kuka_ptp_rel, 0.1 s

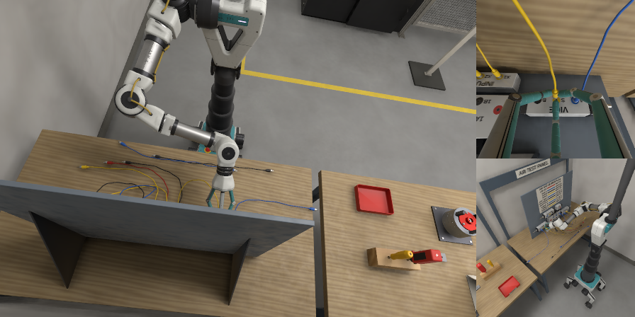R joints 67 18 -103 99 18 -75 36, 669 63 926, 71 4 -71, 31 88 35, 14, tips 0 -13 202, 10 5 197, -13 8 199. Torso joints 456. Base. Camera 911 23 1964, -45 7 -89, -10 99 13

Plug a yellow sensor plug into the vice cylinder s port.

PTP_REL {A1 0.07, A2 -0.11, A3 0.13, A4 -0.46, A5 0.17, A6 0.31, A7 -0.25}
GRIP(0.0)
